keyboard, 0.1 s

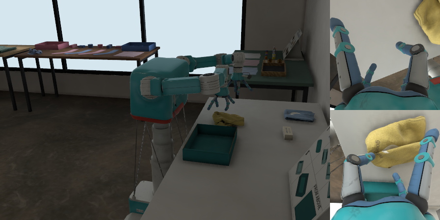R 301 680 1807, 0 100 0, 53 0 -85, 60, tips 0 -37 123, 92 0 112, 0 36 123, -95 0 109. L 429 657 2012, -2 100 -8, -1 -8 -100, 65, tips 0 39 123, 93 0 111, 0 -40 123, -90 0 114. Base. Camera 781, -1 35 94, 100 4 0

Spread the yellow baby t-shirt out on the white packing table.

R> d8 r1 s6 e3 L> d2 f1 s3 i1 q2
